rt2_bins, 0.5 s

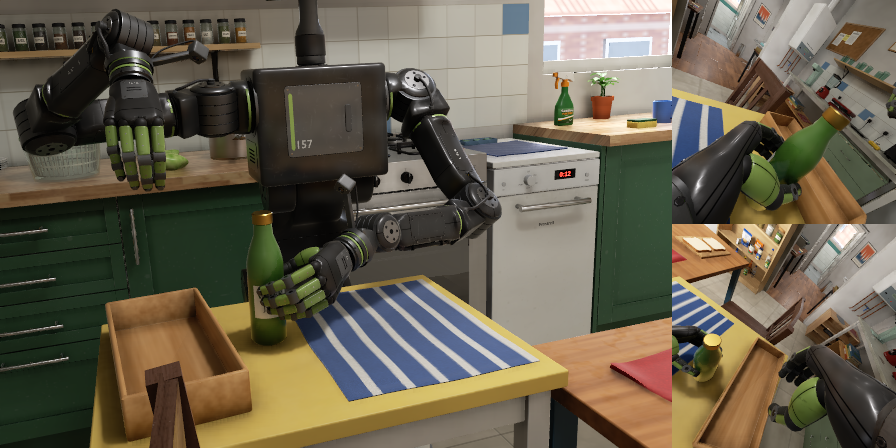R 444 -359 259, -1 0 -100, 100 0 -1, 40, tips 15 19 124, 21 74 126, 4 75 125, -12 75 122, -28 77 109. L 479 -219 87, -14 -95 -27, -99 15 -1, 48, tips 15 -14 124, 21 -77 125, 4 -77 125, -12 -77 121, -28 -74 109. Base. Camera 1360 -377 395, -93 29 -24, 31 95 -5

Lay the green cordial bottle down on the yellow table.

0 128 128 128 128 128 128 148 128 128 128 128 128 128 128 128 128 128 128 128 128 128 128 132 149 140 172 125 132 168 128 125 127 128 129 128 129 129 127 128 128 128 128 128 128 128 128 128
